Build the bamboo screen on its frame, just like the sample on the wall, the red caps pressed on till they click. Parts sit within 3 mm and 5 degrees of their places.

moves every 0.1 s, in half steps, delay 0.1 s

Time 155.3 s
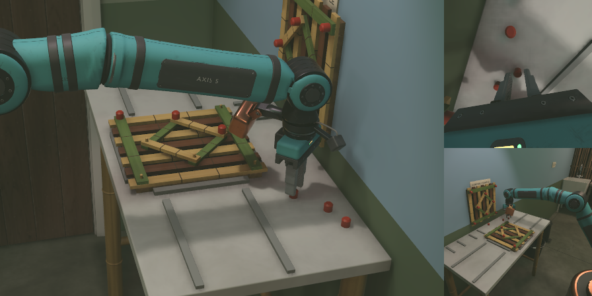C531 R544712555501600500452500412026

hold
hold
hold
R497496501500500500474
hold
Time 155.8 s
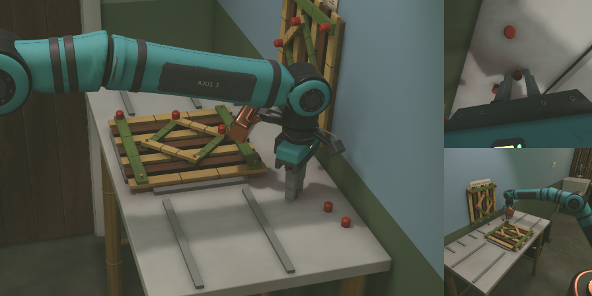C531 R544714555500600500452500412026

hold
hold
R497494501
R497480501
R497458501
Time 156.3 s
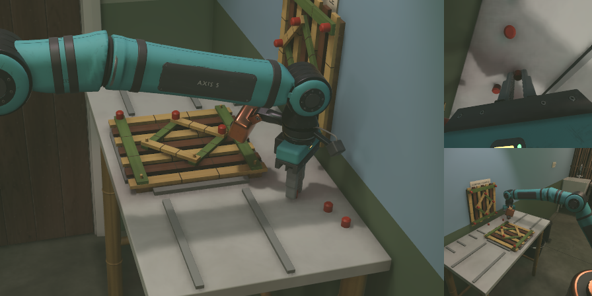C531 R544714555500600500452500412017

R495428502
R488410505
R456412516
R420430531
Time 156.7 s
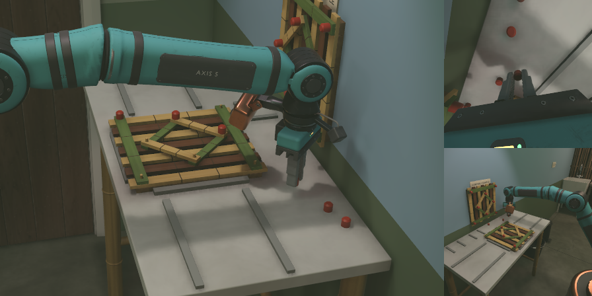C531 R543704555500600500452500412017

R388456542
R374478548
R371492549
R370496550
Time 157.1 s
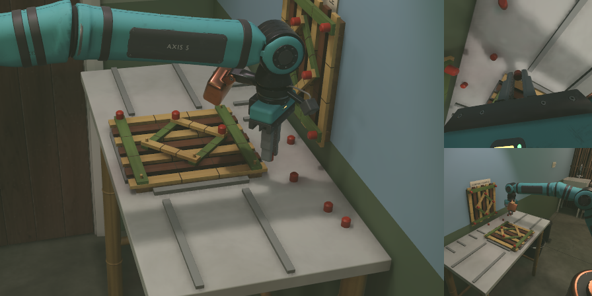C531 R528696562501600500452500412017

R370498550
R373500550
R387506541
R407510534
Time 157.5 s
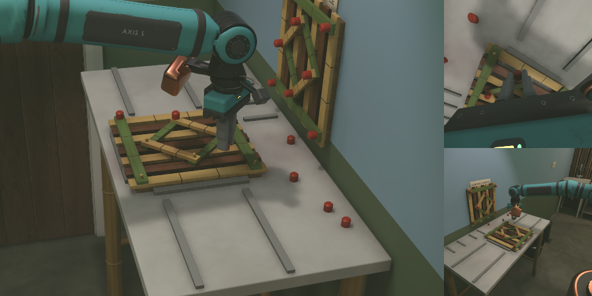C531 R506696570501600500452500412017

R436514523
R462514515
R483508506
hold
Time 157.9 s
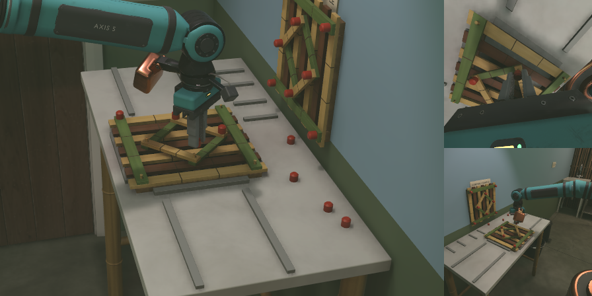C531 R493698575501600500452500412017

hold
hold
R497508501
R497518501
R499524502
